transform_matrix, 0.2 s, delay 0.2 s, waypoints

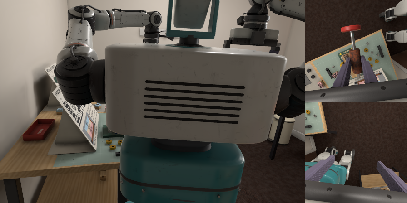R 262 -217 1196, 0 0 -100, 0 -100 0, 128. L 511 104 1133, 0 1 -100, -100 1 0, 29. Base. Camera -401 59 1327, 95 3 -31, 4 -100 5
right matrix: 1.000 -0.002 0.000 0.262 -0.002 -1.000 0.003 -0.217 0.000 -0.003 -1.000 1.196; gripper: 0.128
left matrix: -0.007 -1.000 0.002 0.511 -1.000 0.007 0.006 0.104 -0.006 -0.002 -1.000 1.133; gripper: 0.029
base: 0.000 0.000 0.000

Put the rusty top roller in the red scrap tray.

right matrix: 1.000 -0.002 0.001 0.262 -0.002 -1.000 0.002 -0.217 0.001 -0.002 -1.000 1.197
left matrix: 0.207 -0.978 -0.001 0.500 -0.978 -0.207 -0.004 0.149 0.004 0.001 -1.000 1.141; gripper: 0.000
